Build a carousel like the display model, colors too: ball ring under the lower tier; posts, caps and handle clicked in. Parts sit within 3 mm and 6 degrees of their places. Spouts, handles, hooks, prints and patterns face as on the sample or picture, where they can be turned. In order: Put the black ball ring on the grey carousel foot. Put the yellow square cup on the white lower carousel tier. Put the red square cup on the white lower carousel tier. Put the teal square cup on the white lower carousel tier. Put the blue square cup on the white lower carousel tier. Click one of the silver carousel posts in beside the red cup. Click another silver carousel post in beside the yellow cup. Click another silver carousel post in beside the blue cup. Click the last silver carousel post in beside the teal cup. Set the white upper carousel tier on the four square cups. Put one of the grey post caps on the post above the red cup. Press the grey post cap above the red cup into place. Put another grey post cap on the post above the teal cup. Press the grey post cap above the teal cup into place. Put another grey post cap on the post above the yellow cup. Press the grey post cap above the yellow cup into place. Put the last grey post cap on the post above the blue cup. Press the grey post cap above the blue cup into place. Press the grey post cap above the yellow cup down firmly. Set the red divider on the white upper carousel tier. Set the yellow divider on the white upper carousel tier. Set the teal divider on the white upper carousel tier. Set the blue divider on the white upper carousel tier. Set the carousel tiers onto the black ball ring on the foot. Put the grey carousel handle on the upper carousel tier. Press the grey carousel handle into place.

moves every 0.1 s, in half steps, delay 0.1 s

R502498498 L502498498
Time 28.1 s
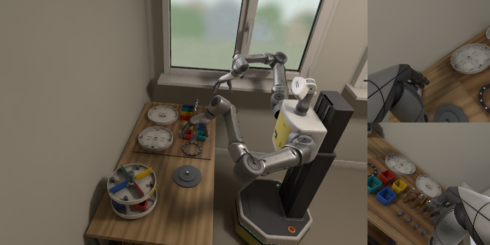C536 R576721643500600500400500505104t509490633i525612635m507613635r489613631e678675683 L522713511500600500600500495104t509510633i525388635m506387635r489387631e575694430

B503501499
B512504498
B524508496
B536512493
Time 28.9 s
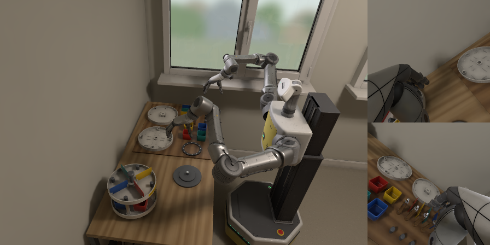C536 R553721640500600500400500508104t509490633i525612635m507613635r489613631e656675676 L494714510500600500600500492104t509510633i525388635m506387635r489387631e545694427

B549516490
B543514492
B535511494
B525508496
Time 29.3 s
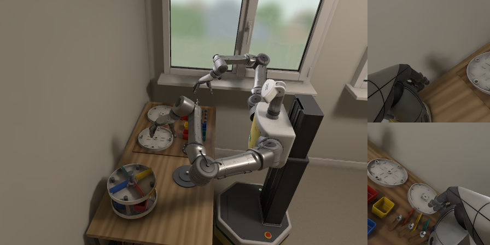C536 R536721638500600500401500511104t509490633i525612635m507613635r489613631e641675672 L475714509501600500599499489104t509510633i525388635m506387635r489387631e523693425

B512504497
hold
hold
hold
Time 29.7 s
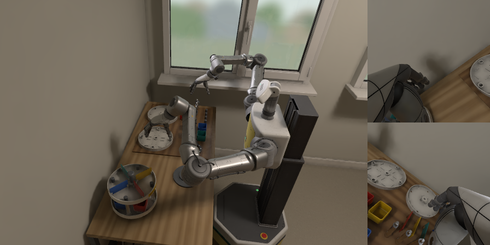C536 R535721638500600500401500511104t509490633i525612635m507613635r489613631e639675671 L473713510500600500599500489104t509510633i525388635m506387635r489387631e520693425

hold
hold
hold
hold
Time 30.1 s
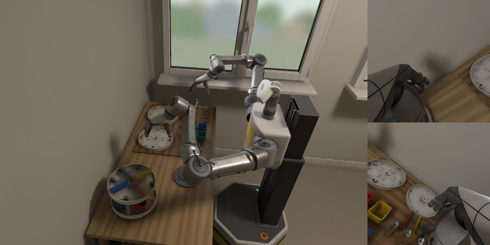C536 R534721638500600500401500511104t509490633i525612635m507613635r489613631e639675671 L472714510501600500599499489104t509510633i525388635m506387635r489387631e520694425

hold
hold
hold
R502494498 L502496498
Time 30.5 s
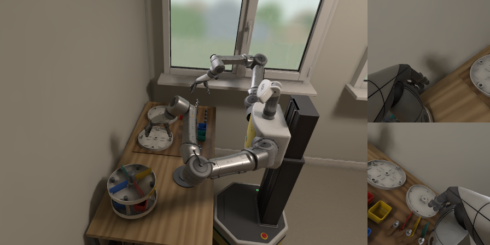C536 R534721638500600500401500511104t509490633i525612635m507613635r489613631e639675671 L472713510500600500599500489104t509510633i525388635m506387635r489387631e519693425

R502488498e494492503 L502488498e498492502
R502478498e494480503 L502478498e498482502
R502470498e494470501 L504472498e500472500
R504464498e496466500 L504464498e500466500
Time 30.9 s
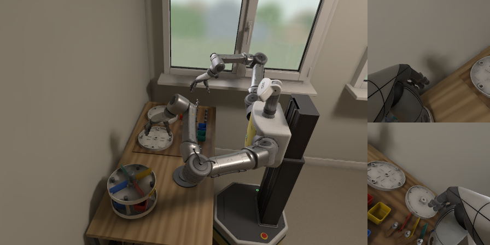C536 R534717638500600500401500511104t509490633i525612635m507613635r489613631e639671671 L472710510500600500599500489104t509510633i525388635m506387635r489387631e520690425

R504454498e494462503 L502454498e498460502
R502448498e494458503 L502448498e498454504
R502446498e492458503 L502448498e498454504
R502450498e494458503 L502450498e498456502
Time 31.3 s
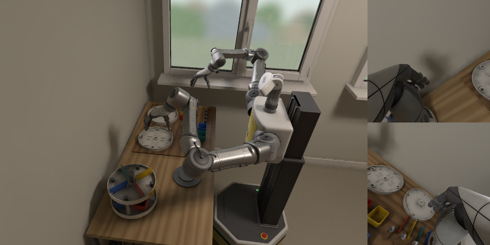C536 R534708638500600500401500511104t509490633i525612635m507613635r489613631e639665671 L472700510500600500599500489104t509510633i525388635m506387635r489387631e520682425

R502454498e494456501 L502454498e498458502
R502456498e494458501 L502458498e500460500
R502456498e494460501 L502458498e500460502
R502458498e494462503 L504458498e498462502
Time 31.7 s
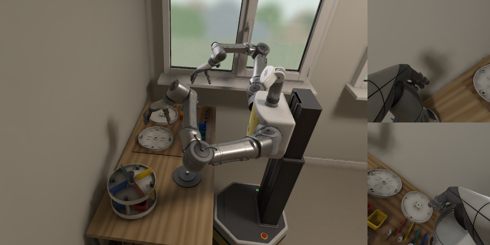C536 R534699638500600500401500511104t509490633i525612635m507613635r489613631e639655671 L472691510500600500599500489104t509510633i525388635m506387635r489387631e520673426

R502456498e494460503 L504456498e498462502
R502456498e494458503 L502458498e498460500
R502456498e494458503 L502456496e500458500
R502454498e494458501 L502454496e500458502
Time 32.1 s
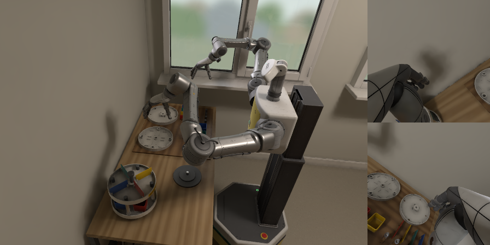C536 R534688638500600500401500511104t509490633i525612635m507613635r489613631e639644671 L472681510500600500599500489104t509510633i525388635m506387635r489387631e520662426

R504458498e494460501 L502458498e498462502
R504458498e494460503 L504460498e498462502
R502454498e494458503 L504456498e498458502
R502454498e494456501 L502454498e498456502
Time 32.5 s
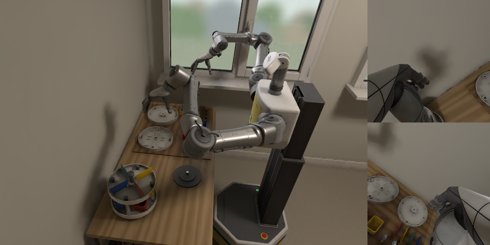C536 R534679638500600500401500511104t509490633i525612635m507613635r489613631e639635671 L472672510500600500599500489104t509510633i525388635m506387635r489387631e520653426

R502454496e494458501 L502454498e498458502
R502458498e494462503 L502458498e498462502
R502458498e494462503 L502460496e498462502
R502458498e494460503 L502460498e498462500
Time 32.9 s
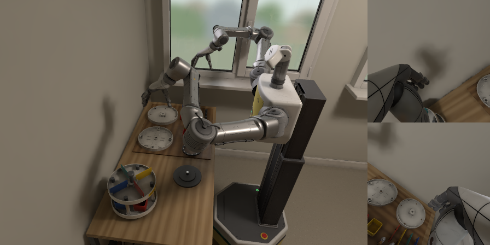C536 R534670638500600500401500511104t509490633i525612635m507613635r489613631e639626671 L472663510500600500599500489104t509510633i525388635m506387635r489387631e520644426

R504458498e494458503 L504458498e498460502
R504454498e494456503 L504454498e498458502
R504452498e494456501 L504452496e500456502
R502454496e492458501 L502454496e500458502
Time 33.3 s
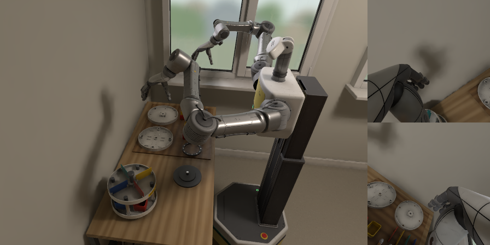C536 R534661638500600500401500511104t509490633i525612635m507613635r489613631e639616671 L472653510500600500599500489104t509510633i525388635m506387635r489387631e520634425

R502458496e492462503 L502458498e498462502
R502462498e494462503 L502464498e498464502
R502470498e496462502 L502472498e498468500
R504482498e494474503 L504482498e500480502
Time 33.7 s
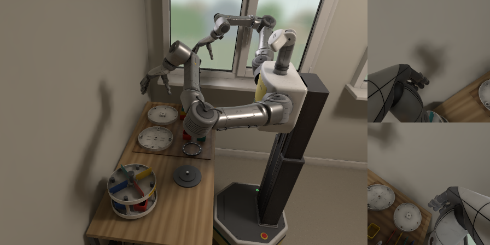C536 R534654638500600500401500511104t509490633i525612635m507613635r489613631e639608671 L472646510500600500599500489104t509510633i525388635m506387635r489387631e520626425

R504490498 L504490498
hold
hold
hold
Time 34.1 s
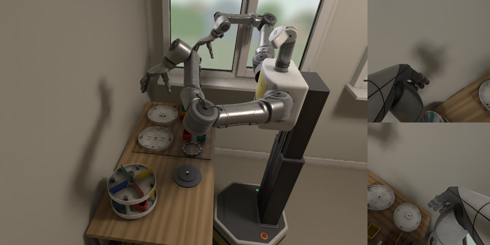C536 R534653638500600500401500511104t509490633i525612635m507613635r489613631e639607671 L472645510500600500599500489104t509510633i525388635m506387635r489387631e519625425

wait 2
R501498494
R499500490494502501500
R496504480486506500500
R491506471480510498500
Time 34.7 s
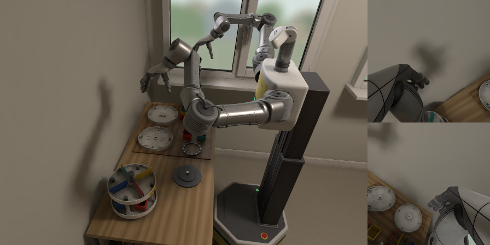C536 R534653636500600495401501513104t509490633i525612635m507613635r489613631e638607671 L472645510500600500599500489104t509510633i525388635m506387635r489387631e519625425

R487510461471514497500
R484514451463520496500
R481514444457524493500
R479514438448528490500
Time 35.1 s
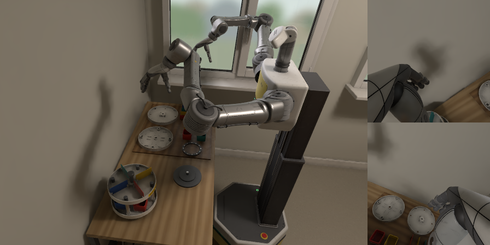C536 R530656626501595470404509526104t509490633i525612635m507613635r489613631e632608673 L472645510500600500599500489104t509510633i525388635m506387635r489387631e519625425

R474514433442534487500
R474514431436540483500
R472514429429544476500
R468510431424550471500e451534514
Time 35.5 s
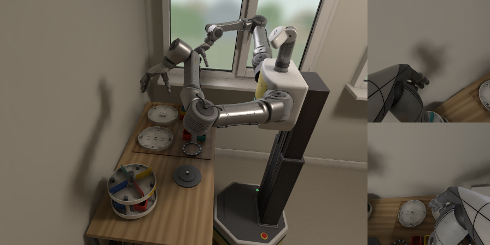C536 R524659612498575434414533540104t509490633i525612635m507613635r489613631e626611675 L472645510500600500599500489104t509510633i525388635m506387635r489387631e519625425

R463510438419556463500e451542514
R460514448414560456500e453552513
R455514459412564450500e457558513
R452522471410568440500e459566513
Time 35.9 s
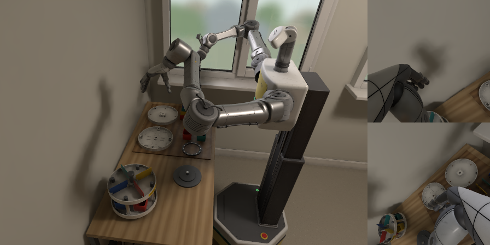C536 R513660597475521406454583531104t509490633i525612635m507613635r489613631e615622678 L472645510500600500599500489104t509510633i525388635m506387635r489387631e520625425

R452528481408570432500e463572510
R450532490405572430500e469576508
R451532496401572429500e477580507
R452524500397574431500e478576501
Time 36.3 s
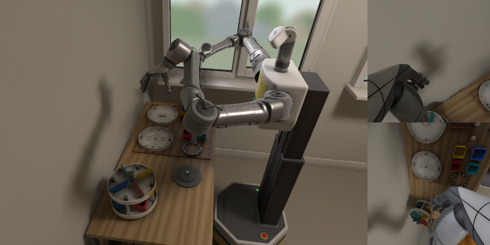C536 R500665596429484431506596472104t509490633i525612635m507613635r489613631e609637680 L472645510500600500599500489104t509510633i525388635m506387635r489387631e520625425

R452516504398574433500e478578499
R458510505396572436500
R467512510392570438500
R478522515392568440500
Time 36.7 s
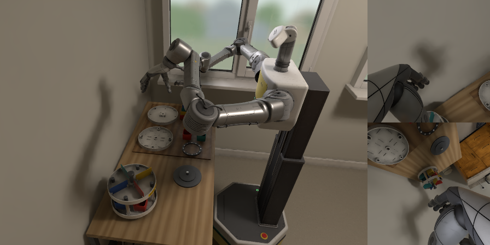C536 R489669601401496490508540409104t509490633i525612635m507613635r489613631e605652680 L472645510500600500599500489104t509510633i525388635m506387635r489387631e520625425

R488534516394566440500e487570489
R500546514397564442500e486562487
R508554515399564445500e492568485
R516568516405564447500e496570482
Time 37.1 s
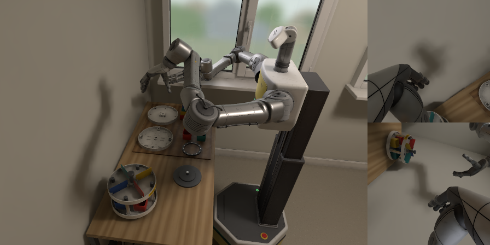C536 R487679606410539519470477407104t509490633i525612635m506613635r489613631e604663678 L472645510500600500599500489104t509510633i525388635m506387635r489387631e520625425

R522584518413564446500e498570480
R528596519425562446500e499568478
R536608518442558448500
R544610515458554451500
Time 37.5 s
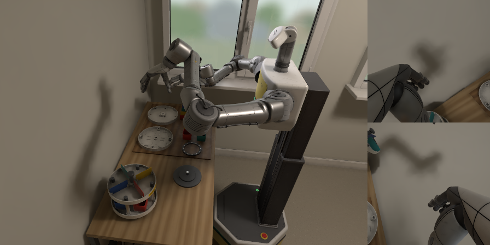C536 R495704611449585514418457463104t509490633i525612635m506613635r489613631e605681673 L472645510500600500599500489104t509510633i525388635m506387635r489387631e520625425

R550604510468546451500e501554476
R553592506477540456500e501550476
R553580502481532462500e501542478
R548566498486526467500e500534482
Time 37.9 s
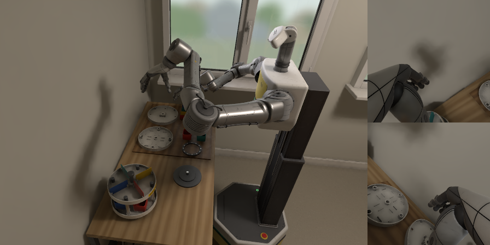C536 R507726612483598505401483498104t509490633i525612635m506613635r489613631e607691668 L472645510500600500599500489104t509510633i525388635m506387635r489387631e520625425

R542550495491520473500e498526484 L502498498
R532534494493514479500e494518487
R522520495496510486500
R512508499
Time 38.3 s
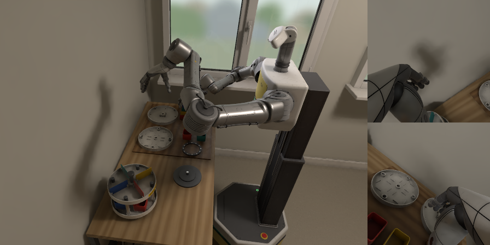C536 R515735611499600499401499511104t509490633i525612635m506613635r489613631e608696666 L472645510500600500599500489104t509510633i525388635m506387635r489387631e520625425

hold
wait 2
R502498498
hold
R504496496
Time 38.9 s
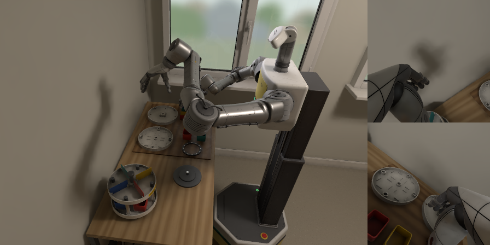C536 R515735611500600500401500511104t509490633i525612635m506613635r489613631e608696666 L472645510500600500599500489104t509510633i525388635m506387635r489387631e520625425

hold
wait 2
Lm500501500
Li497500500m499516499r500509501
Li494500500m498543486r499540495
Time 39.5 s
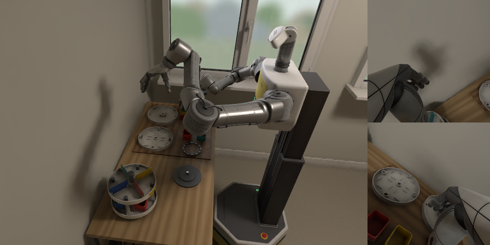C536 R515735611500600500401500511104t509490633i525612635m506613635r489613631e608696666 L472645510500600500599500489104t509510633i524388635m506391635r489389632e520625425

Li493500500m500559462r500566467
Li494500500m501546449r500556446
Lm502522461r502528451
hold
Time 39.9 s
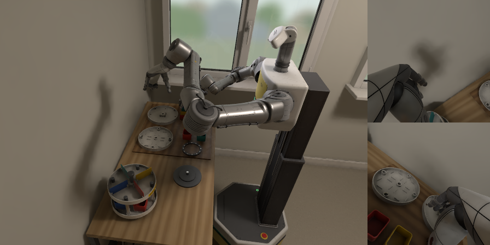C536 R515735611500600500401500511104t509490633i525612635m506613635r489613631e608696666 L472645510500600500599500489074t509510633i516388634m506452586r489457582e520625425

Lm500501494r501500490
Lm500500498r500499495
hold
hold
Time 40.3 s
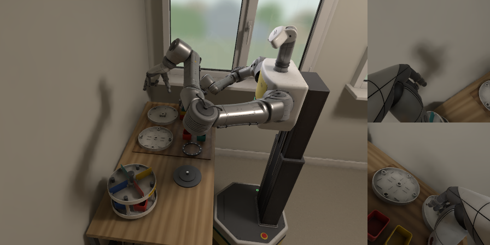C536 R515735611500600500401500511104t509490633i525612635m506613635r489613631e608696666 L472645510500600500599500489073t509510633i516388634m506453580r489456572e520625425

L506498501500504500500t501495501i500508502
L513504505500510500500t501491501i500512502
L523538511500520500500t502489501i500514501
L534578516502530502500t502490500i500511500
L538598518502536502500t502491499i500509496
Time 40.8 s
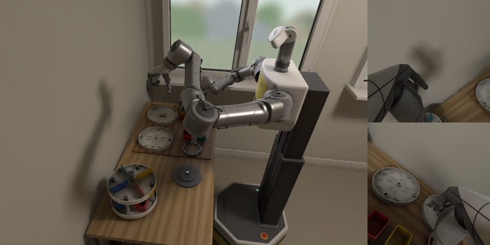C536 R515735611500600500401500511104t509490633i525612635m506613635r489613631e608696666 L475650512500600500598500478056t510500634i516402636m506453580r489456572e520631423

L539600520502536500500t502491496i500509493
L537598522502536500500t502490493i500509490
L537600522502536500500t502490490i500509491
L539598522502536502500t502491492i500504495e514566482
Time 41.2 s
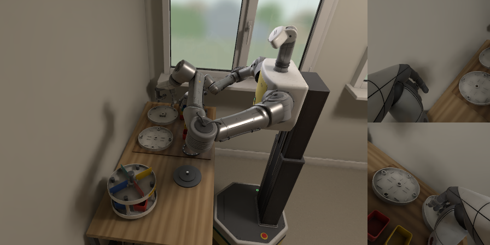C536 R515735611500600500401500511104t509490633i525612635m506613635r489613631e608696666 L483672517499600501588501453037t513487629i516415627m506453580r489456572e522646418

L539598522502536502500t501497496i500503498
L539598520502536500500t500499498
L539600520502536500500t500500499
L539600522502536500500t500498499
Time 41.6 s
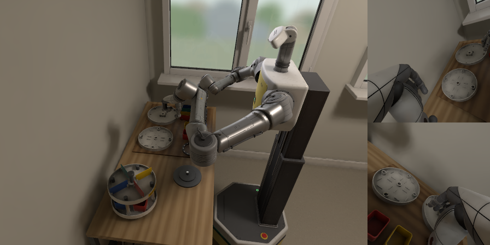C536 R515735611500600500401500511104t509490633i525612635m506613635r489613631e608696666 L491694522499600501572502431030t514482623i516419624m506453580r489456572e525660416

L537600522502536500500t499499502i500503499
L537598522502536500500t500493501i501508498m500500498r500500497
L537598520502536502500t500501500i500501500m501500500r500500499
L539598520502536502500t500495498i500503500m500500499r500500499e513546507
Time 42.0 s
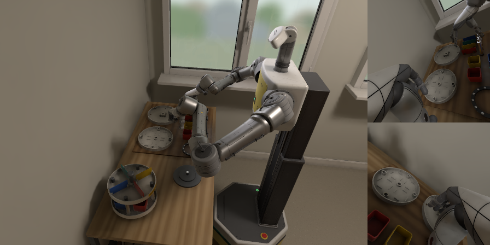C536 R515735611500600500401500511104t509490633i525612635m507613635r489613631e608696666 L498715527500600502551502414024t515478624i517424622m506453579r489456570e529673417

L539598522502534502500t500501499i499495501m500500501r500500501
L537598522502534500500
L537598522502536500500t500502500
L537598522502536502500
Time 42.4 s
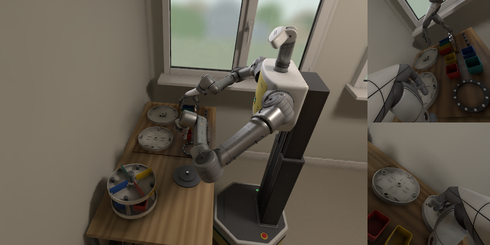C536 R515735611500600500401500511104t509490633i525612635m506613635r489613631e608696666 L506737532500600503527503404026t515478622i517420623m507453580r489456571e530682420

L537598520502534502500
L534598518502534500500
L532596518502532500500
L526584515502526502500
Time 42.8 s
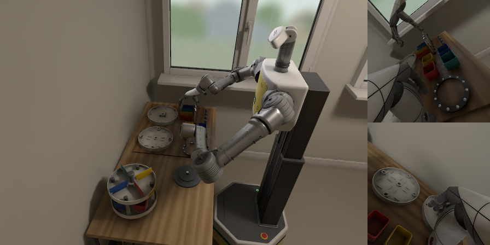C536 R515735611500600500401500511104t509490633i525612635m506613635r489613631e608696666 L513756536500600504504504400027t515479622i517419623m507453580r489456571e530687425

L521568510500518502500
L515542504500510500500
L506524501
hold
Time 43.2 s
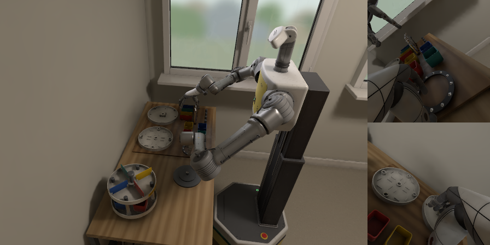C536 R515735611500600500401500511104t509490633i525612635m506613635r489613631e608696666 L517772539501600505489505401027t515479622i517419623m507453580r489456571e529691432

L502500498
L502498498
hold
hold
hold
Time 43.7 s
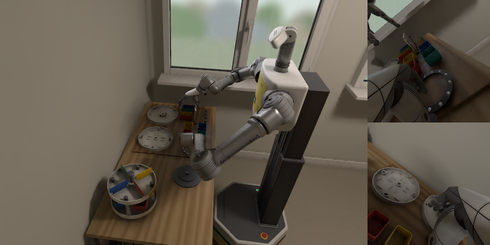C536 R515735611500600500401500511104t509490633i525612635m506613635r489613631e608696666 L517772539501600505489505401027t515479622i517419623m507453580r489456571e530692432

L502496498
L504496498
hold
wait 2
L504514502500502500500t501496500i501503500
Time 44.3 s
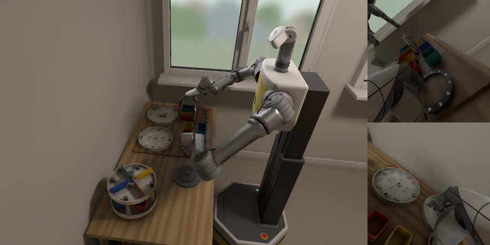C536 R515735611500600500401500511104t509490633i525612635m506613635r489613631e608696666 L517772539501600505489505401027t515479622i517419623m507453580r489456571e530691431

L507530505500504500500t501493500i501507500
L504538504500504500500t502490500i501510500
L502536496t500497499i500504499
L499522476t501484495i502515494m500500498r500500498
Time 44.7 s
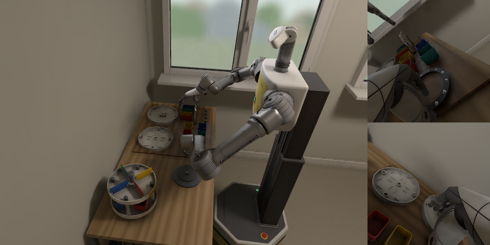C536 R515735611500600500401500511104t509490633i525612635m506613635r489613631e608696666 L518779539501600505487505401015t516471622i518427623m507453580r489456571e530694434

L497508454t500499500i500502500m500500501r500501500
L495500438t500499500i500501500m500500501e500470462
L495500438t499503502i500498502m500500499r501500500e500468464
L497508460t500497500i501504500r500499499e500482480
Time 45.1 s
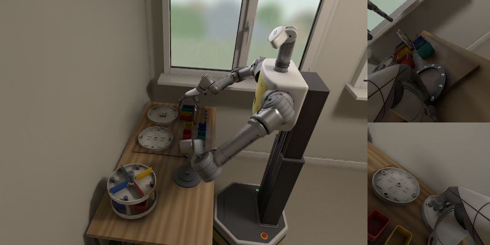C536 R515735611500600500401500511104t509490633i525612635m506613635r489613631e608696666 L516781530501600505487505401010t517468621i518430622m507453580r489457571e531690427

L500514484500500500500t500496500m500500497r500499498e498496500
L500510498i500504499
Lt500502501i499498501m500500502r500501502
Lt500503501i499497502
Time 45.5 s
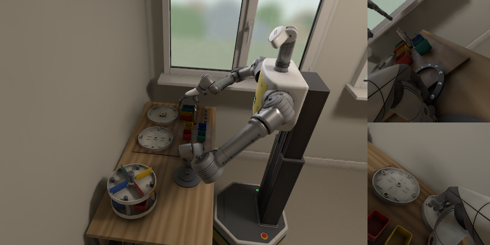C536 R515735611500600500401500511104t509490633i525612635m506613635r489613631e608696666 L516782526500600505487505401005t517465621i519434622m507453577r489456569e531689426

Lt499503501i499497501
Lt500500501i500501500
Lt501497501i501505500
Lt501496500
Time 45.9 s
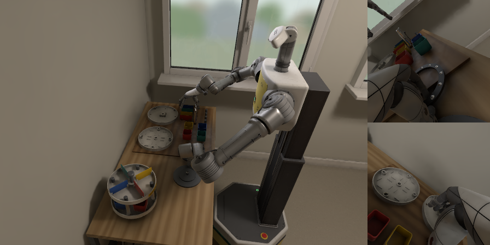C536 R515735611500600500401500511104t509490633i525612635m506613635r489613631e608696666 L516782526500600505487505401007t517466622i518432624m507453580r489457571e531689427

Lt501495500i501505500
Lt501495500i500501500
Lt500497499i500504498
Lt501491496i501510495m500500498r500499497
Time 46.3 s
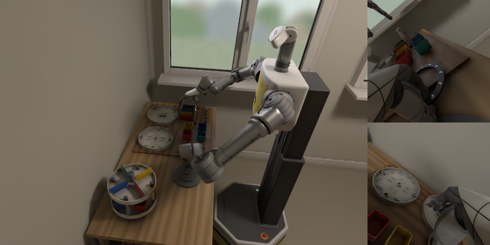C536 R515735611500600500401500511104t509490633i525612635m506613635r489613631e608696666 L516782526500600505487505401003t517463623i519435624m507453580r489457571e531689427

Lt501486494i502515492m500500496r500500497
Lt501485494i503515492r500500497
Lt501485495i503514493m500500497r500500497
Lt501485495m500500497r500500497
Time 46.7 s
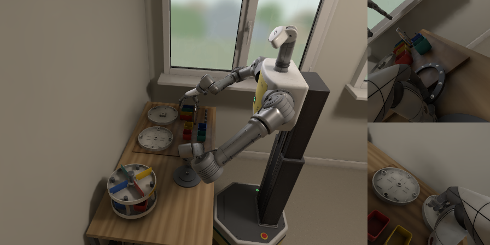C536 R515735611500600500401500511104t509490633i525612635m506613635r489613631e608696666 L516783526500600505487505401001t518462622i519437623m507453576r489457568e531689427

Lt501485495m500500497r500500497
Lt501485495m500500497r500499497
L504496500t501485495m500500497r500499497
L504478498t501485495m500500497r500499497
